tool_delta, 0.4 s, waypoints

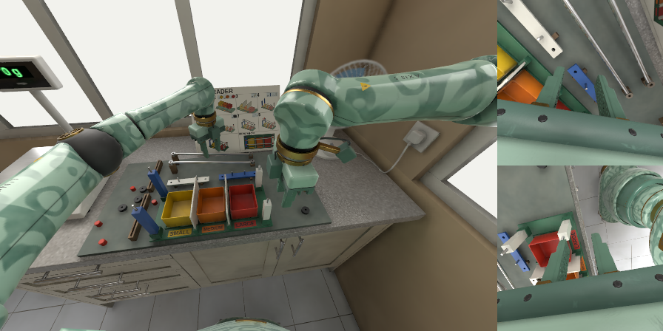R 81 311 226, 0 100 0, 13 0 -99, 32. L -136 389 480, 0 100 0, 68 0 73, 44. Base. Camera 532, 0 69 72, 100 0 0

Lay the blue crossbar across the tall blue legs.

R501502497499500500500 L428542552500499417500 B500500500
